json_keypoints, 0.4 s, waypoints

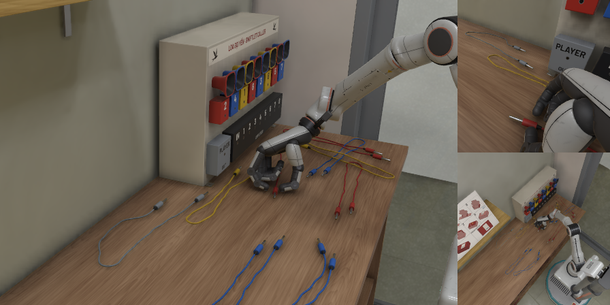R 649 -101 1, -14 44 -88, 95 32 1, 11, tips 24 43 155, 25 89 157, 9 62 106, -14 57 94, -30 56 85. Base. Camera 173 1243 684, 39 -84 -37, -90 -43 4
{"arm": {"points": [666.0, -154.4, 107.5, 634.3, -106.0, 1.3, 663.5, -96.3, 1.5], "thumb": [24.3, 43.4, 154.9], "index": [25.1, 89.4, 156.9], "middle": [8.7, 61.5, 105.8], "ring": [-14.0, 57.0, 93.8], "little": [-29.9, 55.8, 84.6]}, "base": [0.0, 0.0, 0.000]}

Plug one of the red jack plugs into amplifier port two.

{"arm": {"points": [665.9, -154.0, 101.3, 634.2, -105.7, -5.1, 663.5, -95.9, -4.9], "index": [25.1, 89.3, 156.9], "middle": [8.7, 61.6, 105.9], "ring": [-14.1, 57.0, 93.4], "little": [-29.5, 55.8, 84.6]}, "base": [0.0, -0.1, 0.000]}
